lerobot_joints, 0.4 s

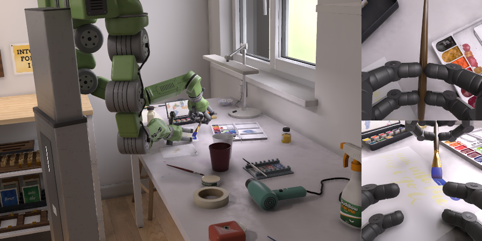R joints -49 -30 37 78 133 26 -53, 453 138 21, 78 51 -37, 55 -83 1, 46, tips 18 -31 131, 18 31 131, -18 31 131, -18 -30 130. L joints -10 -11 60 52 128 95 -77, 602 200 45, 42 32 -85, 54 -84 -5, 1, tips 18 9 129, 18 -8 129, -18 -9 129, -18 10 129. Torso joints 645. Base. Camera -527 -1574 649, 48 84 -27, 86 -51 -5
{"right_j1.pos": -49.3, "right_j2.pos": -29.7, "right_j3.pos": 36.7, "right_j4.pos": 78.4, "right_j5.pos": 132.8, "right_j6.pos": 26.4, "right_j7.pos": -53.0, "right_grip.pos": 36, "right_thumb_x.pos": 18.3, "right_thumb_y.pos": -31.1, "right_thumb_z.pos": 130.7, "right_index_x.pos": 18.4, "right_index_y.pos": 30.7, "right_index_z.pos": 130.8, "right_middle_x.pos": -18.4, "right_middle_y.pos": 31.5, "right_middle_z.pos": 131.1, "right_ring_x.pos": -18.4, "right_ring_y.pos": -29.9, "right_ring_z.pos": 130.3, "left_j1.pos": -10.2, "left_j2.pos": -10.8, "left_j3.pos": 59.9, "left_j4.pos": 52.2, "left_j5.pos": 128.0, "left_j6.pos": 95.5, "left_j7.pos": -76.6, "left_grip.pos": 1, "left_thumb_x.pos": 18.1, "left_thumb_y.pos": 9.2, "left_thumb_z.pos": 128.9, "left_index_x.pos": 18.4, "left_index_y.pos": -7.6, "left_index_z.pos": 129.3, "left_middle_x.pos": -18.4, "left_middle_y.pos": -9.1, "left_middle_z.pos": 128.6, "left_ring_x.pos": -18.4, "left_ring_y.pos": 10.2, "left_ring_z.pos": 128.6, "t1.pos": 645.2, "forward.pos": 0.0, "left.pos": 0.0, "turn_left.pos": 0.0}

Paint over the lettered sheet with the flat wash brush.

{"right_j1.pos": -49.1, "right_j2.pos": -28.4, "right_j3.pos": 34.6, "right_j4.pos": 77.5, "right_j5.pos": 131.1, "right_j6.pos": 25.3, "right_j7.pos": -50.1, "right_grip.pos": 36, "right_thumb_x.pos": 18.3, "right_thumb_y.pos": -31.3, "right_thumb_z.pos": 130.2, "right_index_x.pos": 18.4, "right_index_y.pos": 31.0, "right_index_z.pos": 130.9, "right_middle_x.pos": -18.4, "right_middle_y.pos": 28.5, "right_middle_z.pos": 132.0, "right_ring_x.pos": -18.4, "right_ring_y.pos": -37.9, "right_ring_z.pos": 133.3, "left_j1.pos": -4.3, "left_j2.pos": -6.6, "left_j3.pos": 57.5, "left_j4.pos": 49.8, "left_j5.pos": 131.7, "left_j6.pos": 91.4, "left_j7.pos": -80.1, "left_grip.pos": 0, "left_thumb_x.pos": 17.6, "left_thumb_y.pos": -5.7, "left_thumb_z.pos": 117.7, "left_index_x.pos": 17.4, "left_index_y.pos": 18.5, "left_index_z.pos": 104.2, "left_middle_x.pos": -19.4, "left_middle_y.pos": 15.9, "left_middle_z.pos": 111.7, "left_ring_x.pos": -19.4, "left_ring_y.pos": -16.8, "left_ring_z.pos": 108.7, "t1.pos": 644.2, "forward.pos": -0.2, "left.pos": -0.2, "turn_left.pos": 0.0}
